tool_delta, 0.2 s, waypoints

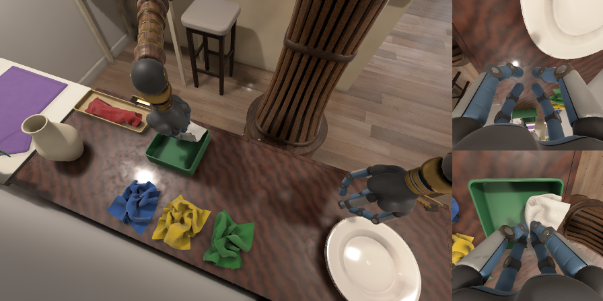R -160 642 407, 4 100 9, 91 -7 40, 4, tips 0 -10 182, 14 3 185, 3 13 184, -10 -1 184. L 383 628 165, -32 95 2, 36 14 -92, 32, tips 0 26 179, 26 0 179, 0 -25 179, -26 0 179. Base. Camera 745, 2 88 47, 100 -2 0

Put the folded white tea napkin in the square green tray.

R492492509502499500496t500510494i484497492m497484492r515501493 L500500500500500500501t500499500i499500500m500500500r500500500 B500500500
